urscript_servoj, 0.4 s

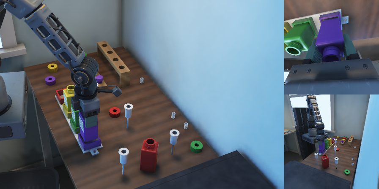R joints 24 17 125 0 38 -39, 394 -146 884, 1 0 -100, 26 -97 0, 49. Torso joints 458. Base. Camera 338 -1093 1728, 19 76 -62, 98 -21 5
servoj([0.4151, 0.3004, 2.1757, 0.0038, 0.6610, -0.6767])
rq_move(122)
set_torso([0.458])
set_base([0.000, 0.000, 0.0000])

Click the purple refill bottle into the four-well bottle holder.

servoj([0.4130, 0.3457, 2.1793, 0.0040, 0.6121, -0.6747])
rq_move(154)
set_base([0.000, 0.000, -0.0002])
